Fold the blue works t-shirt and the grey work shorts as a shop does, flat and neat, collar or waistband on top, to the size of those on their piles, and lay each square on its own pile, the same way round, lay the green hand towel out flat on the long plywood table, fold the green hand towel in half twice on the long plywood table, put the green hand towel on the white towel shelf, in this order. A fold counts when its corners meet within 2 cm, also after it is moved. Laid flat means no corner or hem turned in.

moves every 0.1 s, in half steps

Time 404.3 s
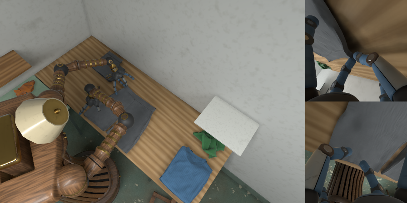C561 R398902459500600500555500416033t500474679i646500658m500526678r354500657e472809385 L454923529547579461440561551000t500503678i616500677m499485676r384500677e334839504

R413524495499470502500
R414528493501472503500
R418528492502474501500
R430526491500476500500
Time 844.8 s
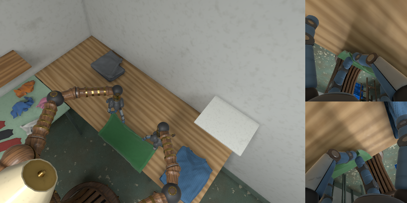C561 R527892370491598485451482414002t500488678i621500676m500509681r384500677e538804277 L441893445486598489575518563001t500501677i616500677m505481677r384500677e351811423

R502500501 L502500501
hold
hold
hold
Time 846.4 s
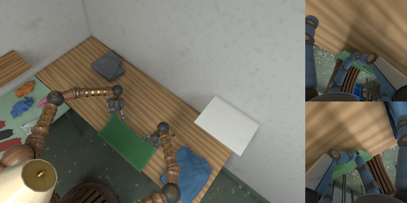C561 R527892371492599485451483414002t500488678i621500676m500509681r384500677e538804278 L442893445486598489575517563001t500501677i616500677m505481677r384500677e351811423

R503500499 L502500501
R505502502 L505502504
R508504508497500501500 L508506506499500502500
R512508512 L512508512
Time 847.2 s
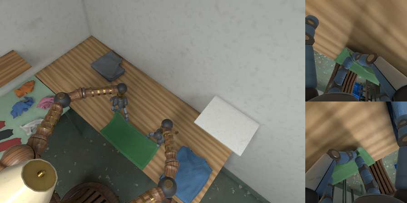C561 R534897378489598483452480415002t500488678i621500676m500509681r384500677e534807286 L448899452484598487575520563000t500501677i616500677m505481677r384500677e362813422

R523520523498500499500 L520520524
R521520522498500499500 L521520522500500500500
R521522522 L521520522500500500500
R522522520500500500500 L522522520501500503500
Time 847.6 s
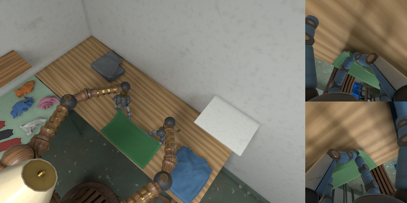C561 R539903383489598481452478415002t500488678i621500676m500509681r384500677e528810294 L453904458484598485575522563000t500501677i616500677m505481677r384500677e372815419

R522524520498500499500 L520524520501500503500
R522524520498500499500 L520524520
R518526519 L519524521500500500500
R519526517500500500500 L518524519499500502500
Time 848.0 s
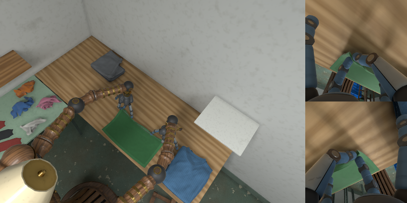C561 R544909389488597480452476416002t500488678i621500676m500509681r384500677e520815304 L457910463482597484574524562000t500501677i616500677m505481677r384500677e384818415

R518522514498500499500 L516522514
R511516509 L511516509
R503508503 L505508504502500501500
R499502497 L502502501
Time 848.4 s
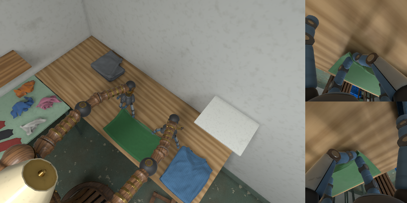C561 R547912392488597479452475416002t500488678i621500676m500509681r384500677e508819315 L460914466481597483574525562000t500501677i616500677m505481677r384500677e396820409

L500500496
R495498491
hold
hold
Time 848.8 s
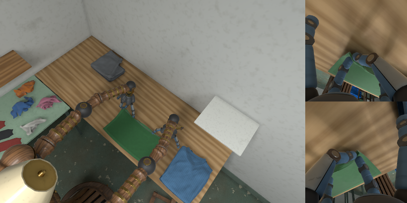C561 R547913392488597479452476416002t500488678i621500676m500509681r384500677e505819317 L460914466481597484574525563000t500501677i616500677m505481677r384500677e397820408

hold
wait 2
L495494491
hold
L494496493
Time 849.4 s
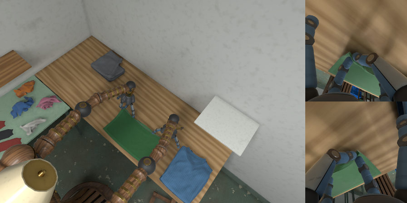C561 R547913392488597479452476416002t500488678i621500676m500509681r384500677e505819317 L460914466481597484574524562000t500501677i616500677m505481677r384500677e396820409

hold
L496496494
hold
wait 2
R494494489 L494494493
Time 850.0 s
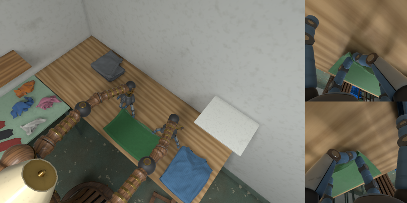C561 R547913392488597479452476416002t500488678i621500676m500509681r384500677e505819317 L460914466481597484574525563000t500501677i616500677m505481677r384500677e396820409

R491490485503500499500 L493490490503500499500
R488482482505500498500 L492484488504500495500
R487476479508500497500 L488476484505500493500
R484472478511500496500 L483472479506500492500
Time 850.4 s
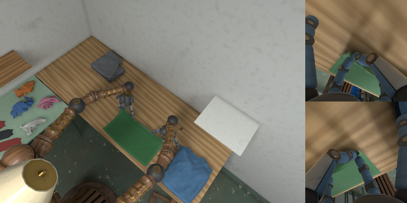C561 R545909389491598483451480415002t500488678i621500676m500509681r384500677e518816306 L458910464484598488575520563000t500501677i616500677m505481677r384500677e385818414

R478470475513500495500 L482470477507500488500
R479470473514500493500 L480470476508500486500
R478472471514498493500 L476470474508500486500e424500519
R476476470516496494500 L475474472510502487500e426504514
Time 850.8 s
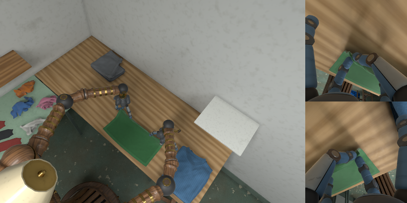C561 R540904384497600493452493413002t500488678i621500676m500509681r384500677e532810288 L454904459494600496577507564000t500501677i616500677m505481677r384500677e365816421

R475478467518494495500 L476478470511502485500
R474482465518492493500 L474480469511502485500
R474486465518492493500 L472484468512502483500
R472488464518492493500 L472488468512502483500
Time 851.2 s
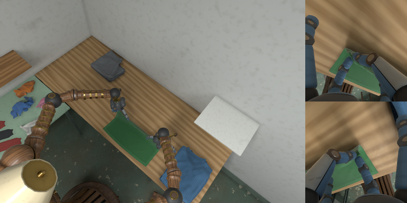C561 R535900377504600508457509410002t500488678i621500676m500509681r384500677e540806272 L449901453506600506577491563000t500501677i616500677m505481677r384500677e346815422

R472492464518492493500 L471492467509502484500
R472496464518492493500e517512437 L471494467510502482500
R474500465518492493500e514514438 L472496468512504483500
R474504465518490493500 L472500468512504483500
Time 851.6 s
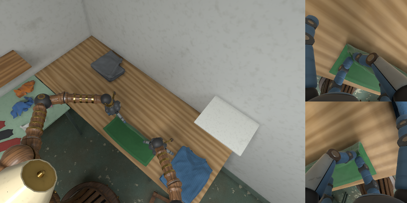C561 R529900370509597522464524410002t500487678i621500676m500509681r384500677e545806257 L443900446519597515577476559000t500501677i616500677m505481677r384500677e329818421

R474506465518488493500 L472504468512504483500
R475510467520490494500 L474506469512502483500
R477512468520490494500 L475510472512502483500
R478514466520488494500 L475514472512504483500
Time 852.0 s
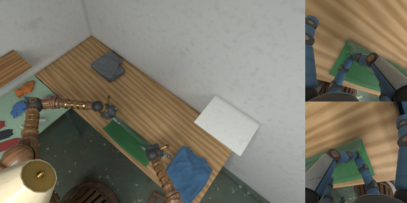C561 R524902364512592538473540412002t500487678i621500676m500509680r384500677e547810242 L438901440532592524574460555000t500501677i616500677m505481676r384500677e314823416

R478518466520488494500 L475516472512504483500
R479520469519490495500 L475516472512504483500
R478522471517490496500 L475520472509504484500
R478524471517490496500 L476522474508504486500
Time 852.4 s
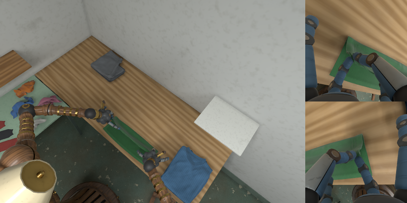C561 R519906358511585551482553417002t500487678i621500676m499508680r384500677e546818228 L433906434543585530570447549000t500501677i616500677m505481676r384500677e301832408

R480526471514490497500 L478524475507502488500
R482526472514490497500 L478526475507502488500
R482528472514490497500 L478526475507504488500
R481530474514492497500 L480528476507504488500
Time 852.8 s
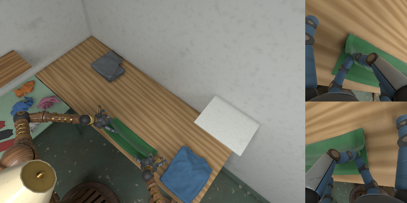C561 R515912352509579561489562422002t500487679i621500676m499508680r384500677e542828215 L429911429551579534566438543000t500502677i616500677m505482676r384500677e291841399

R480528476512494499500e479540458 L479528478507502490500
R483526479509496500500e483530469 L482524481505500493500
R488520484 L488520484502500495500
R492514488503500499500 L492514488
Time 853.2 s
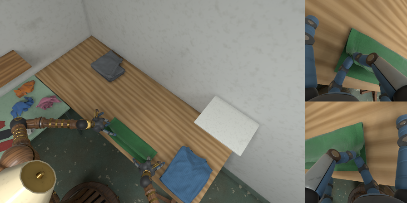C561 R512918348508575566492566425002t500487679i621500676m499508680r384500677e538836207 L426917426556575536563434541000t500502677i616500677m505482676r384500677e285848390

R494508493 L494508493
R498504495502500501500
R499500497
hold
hold
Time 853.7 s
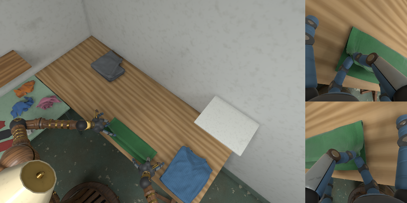C561 R511919348507574566492567426002t500487679i621500676m499508680r384500677e537838205 L426917425556575536563434541000t500502677i616500677m505482676r384500677e284849389

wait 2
L498500499
L499500502
L501500503
L500500500503500499500
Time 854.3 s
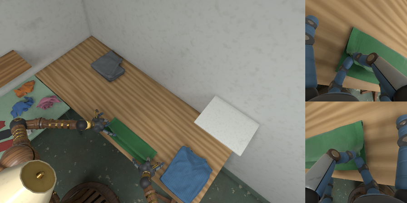C561 R512919348508574566491567426002t500487679i621500676m499508680r384500677e537838205 L426918426555575536563434541000t500502677i616500677m505482676r384500677e284849389

hold
hold
hold
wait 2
R499500497
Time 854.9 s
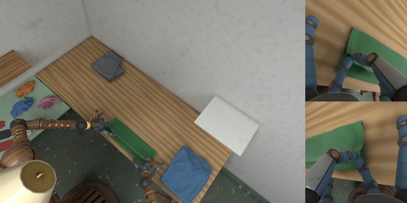C561 R512919348508574566492567426002t500487679i621500676m499508680r384500677e537838205 L426918426556574537562433540000t500502677i616500677m505482676r384500677e284850389

R498500495 L497500497
R496502494 L495502496
R492504492 L496502494
R491506492 L494504493
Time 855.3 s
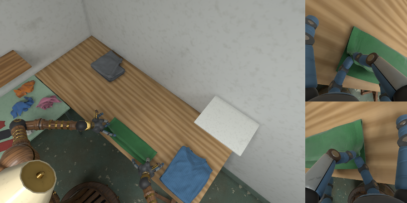C561 R511920347508574566492567426002t500487679i621500676m499508680r384500677e536839204 L425918425556574537562433540000t500502677i616500677m505482676r384500677e283850388

R489506491 L492508492
R487506490 L492508492
R489506491e485526489 L492508492
R491506492e480532487 L494506493e499498502
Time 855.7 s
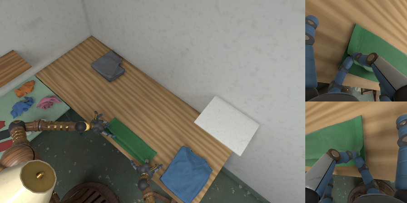C561 R508921345508574566491567426002t500487679i621500676m499508680r384500677e534842202 L424921424556574537562433540000t500502677i616500677m505482676r384500677e282852386

R492504492e483526488 L494504493
R496504494 L495502496
hold
R499500497 L498500499
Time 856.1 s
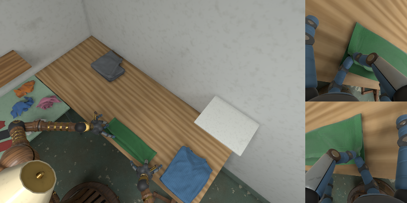C561 R508922344508574566492567426002t500487679i621500676m499508680r384500677e532846200 L423921423556574537562433540000t500502677i616500677m505482676r384500677e282851386

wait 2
L499498497
R498498499m501476485 Lt500489493
R499496502t500507495i506500496m501486490r492500496 L500496500t500498497i508500496m495509495r492500496
R498494504t500494498i514500491m501506496r480500489 Lt500515501i517500491m495498500r483500491
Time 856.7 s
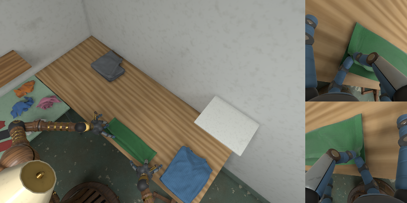C561 R508922344508574566491567426002t500486678i624500674m499508680r380500675e532846200 L423921423556574537562433540002t500504677i620500675m504482676r380500675e282851386

R499494502t500485500i522500485m501522500r481500489 L499496502t500523502i528500482m495489502r478500487
R499494502t500483502i519500486m501522500r481500487 L499496502t500522502i521500485m497487504r482500488
R500494504i512500490r486500489 L500494500t500515501i513500490m500490503r487500490
R500494504t500496500i504500496m500506500 L500494500m500496501r491500492
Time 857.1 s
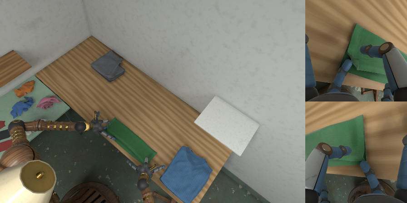C561 R508921346508574566491567426040t500470679i643500661m500529678r357500660e532846201 L423920424556574537562433540038t500528679i644500660m500471679r358500661e282851386

R499494502i505500496 L501496503r495500495
R498494504t500501500i503500497 L501496503
R500494504i503500497
R500494504 L500494500
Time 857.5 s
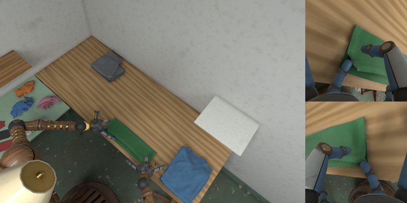C561 R508920347508574566491567426040t500470679i645500658m500530678r355500658e533845202 L424920425556574537562433540040t500530679i646500657m500470679r354500657e282850387

R499494502 L499494502
R499494502 L499496502
R500494504 L500496500
R500494504 L500494500
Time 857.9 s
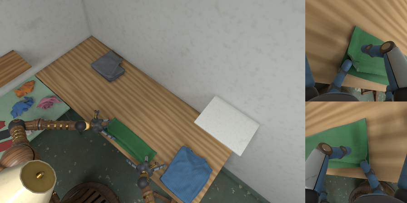C561 R508919348507574566491567426040t500471679i646500658m500530678r355500658e533845204 L424919425556574537562433540040t500530679i646500657m500470679r354500657e282850387

L500496500
hold
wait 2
R497500497498500499500 L497498497499500502500
R496500494 L495500496497502503500
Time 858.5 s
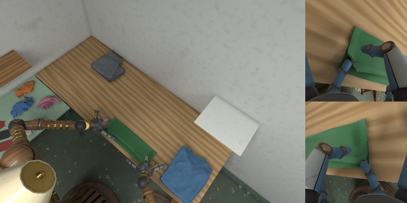C561 R508919348508575566492566426040t500471679i646500658m500530678r355500658e533845204 L424919425555575537563434541040t500530679i646500657m500470679r354500657e282849388

R494500493496500500500 L493500497496502505500
R491502490491500500500 L487502494497504507500
R489502486488500501500 L484502491496506509500
R485500485488500503500 L481500489493506510500
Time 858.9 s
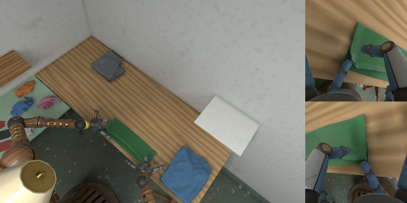C561 R506919346507579561491562422040t500471679i646500658m500530678r355500658e535843206 L421920424553579533567438541041t500530679i646500657m500470679r354500657e282844391

R482498481490500502500e510484511 L478498486495504507500
R481498479e501496498 L476498485
R482498477e496502489 L476498485
R485498480e496502489 L476498485499500502500
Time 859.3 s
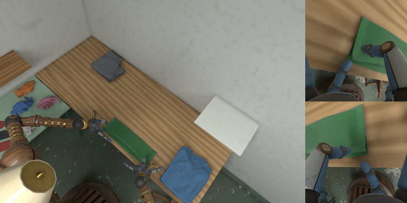C561 R502919341507581558491558419040t500471679i646500658m500530678r355500658e535841205 L416920421551581530570441541041t500530679i646500657m500470679r354500657e279840391

R489496486498500499500e503496499 L481496489498500504500
R491494490496500500500e507490510 L488494493498500505500
R493488495491500500500e515480522 L493486495495500507500
R494478499490500502500e519470530 L495478496494500508500
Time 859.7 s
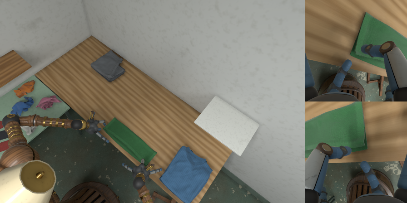C561 R500918339507583555491556417040t500471679i646500658m500530678r355500658e537839206 L413918419548583528572444542041t500530679i646500657m500470679r354500657e278837392

R494476499490500502500 L497478497496500509500
R496478500491500500500 L498480495497500507500
R498484499 L499484497498500505500
R498490499497500501500 L499490497
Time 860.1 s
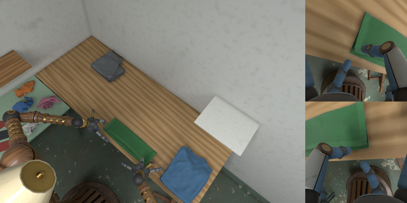C561 R500914339506586550490551414040t500471679i646500658m500530678r354500658e540834211 L412915419543586526575450544041t500530679i646500657m500470679r354500657e280831396

hold
hold
L500498500
hold
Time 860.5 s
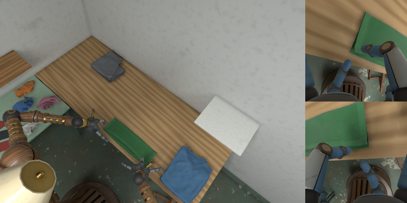C561 R499913339506587550490550414040t500471679i646500658m500530678r354500658e540833212 L412914419543587525575450544041t500530679i646500657m500470679r354500657e280831396

hold
R500498500 L501496498
R504498502498500499500 L503496499499500502500
R506496507496500500500 L506494501498500504500
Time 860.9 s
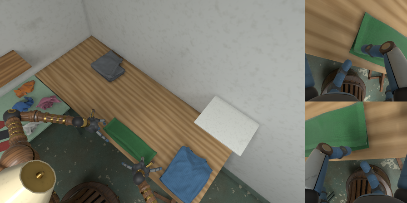C561 R500913340506587549490549413040t500471679i646500658m500530678r354500658e540833213 L413914419542587525575451544041t500530679i646500657m500470679r354500657e281830397

R508494512 L512492503498500504500
R512494516496500500500 L517492505498500505500e531482529
R516494518493500501500 L517494505497500507500
R517496521493500501500 L519494506496500505500
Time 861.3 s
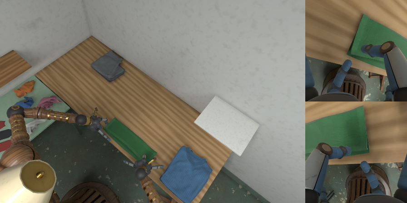C561 R503912344505589545490545411040t500471679i646500658m500530678r354500658e542830219 L417913421538589523577455545041t500530679i646500657m500470679r354500657e287827402

R516498518493500501500 L521496507496500505500
R516496518494500499500 L519496506497500507500
R518498519494500499500 L520498504
R519502521 L522500505499500502500
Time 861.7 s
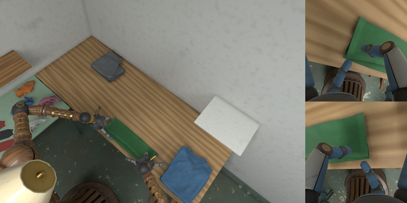C561 R507912349505592540489540409040t500471679i646500658m500530678r354500658e544827226 L421913423535591521579459546041t500530679i646500657m500470679r354500657e294825407

R521504522 L522506505
R517506516 L517510505
R511510509 L513514501
R505516502 L504518500
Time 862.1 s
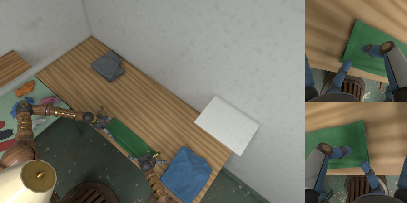C561 R511915352505592540490540409040t500471679i646500658m500530678r354500658e544827229 L425916424535592520579460546041t500530679i646500657m500470679r354500657e298827409

R500522500 L496522498
R497524497 L493524497
R495524496 L492522494
R496522494 L491518496
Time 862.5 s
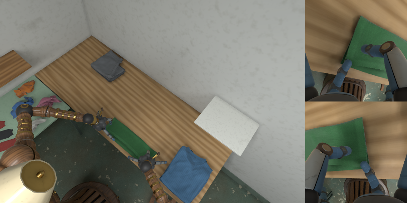C561 R510920352505591540490540409040t500471679i646500658m500530678r354500658e543830229 L423921423535591520579460546041t500530679i646500657m500470679r354500657e298830407

R496516494 L493512497
R496510494 L495506498
L495502498
R497500497
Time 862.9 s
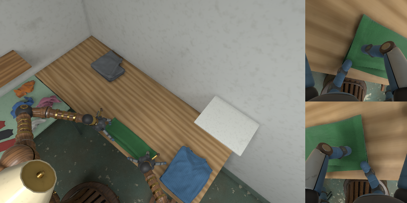C561 R510922351505591540490541409039t500471679i646500658m500529678r354500658e542832229 L422922423535591521579459546040t500530679i646500657m500470679r354500657e296831406

R499500497 L499500497
Rm500501501
hold
hold
Lm501499501
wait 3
R499496497 L501496498
R499492497m500502501 L501492498
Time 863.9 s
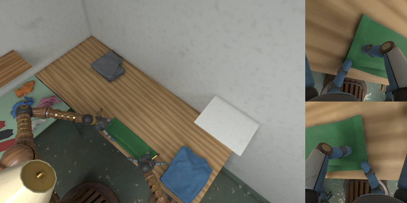C561 R509922351505591540489540409039t500471679i646500658m500529679r354500658e542832229 L422922423535591520579459546040t500530679i646500657m500471679r354500657e297831406

R499486497 L499484497
R499478497m500501500e506482507 L497478497m500499500
R497472497 L497472497
R496470494m500499499 L496468494m499500500
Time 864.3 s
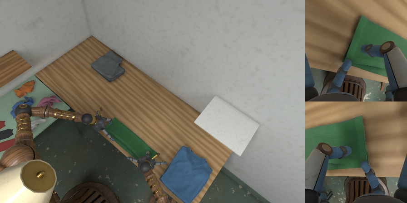C561 R509918351505591540489541409040t500471679i646500658m500530679r354500658e543829229 L422918423535591521579459546041t500530679i646500657m501470679r354500657e296829407

R491470490 L491470490
R487472485 L489472486
R487476485 L487476485
R489482486 L487482485
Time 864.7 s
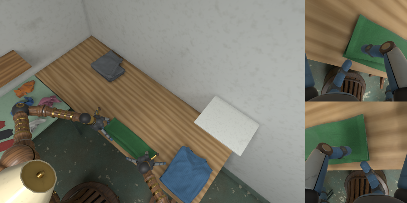C561 R507912349505591540489541409040t500471679i646500658m500530679r354500658e544826227 L420912421535591521579459546041t500530679i646500657m500470679r354500657e293826406

R491488490 L491488490
R494492493 L496492494
L498496495
hold
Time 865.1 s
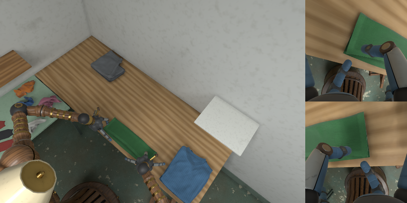C561 R506910347505591540489541409040t500471679i646500658m500530679r354500658e544825226 L419911419535591521579459546041t500530679i646500657m500470679r354500657e292825406

hold
hold
R495496502500498500500t500494500m500506500 L498494505500502500500
R490492509497496501500 L494488515
R480488520496492500500 L488480527499502502500
